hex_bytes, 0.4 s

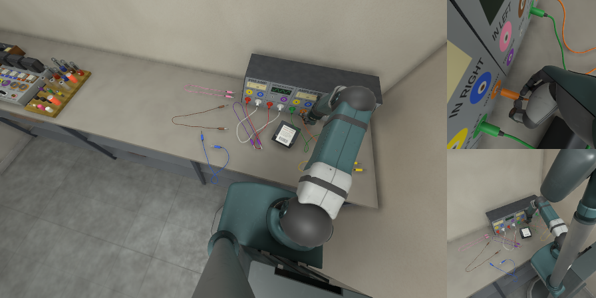R 478 865 596, -38 74 55, 74 60 -29, 7, tips 20 32 106, 18 62 108, 7 45 64. Base. Camera 1756, 0 91 41, 100 0 0

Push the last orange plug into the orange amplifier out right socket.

7F87FF7FB7FB80281AEED7F37FF80080080C8017F37FD849800800800
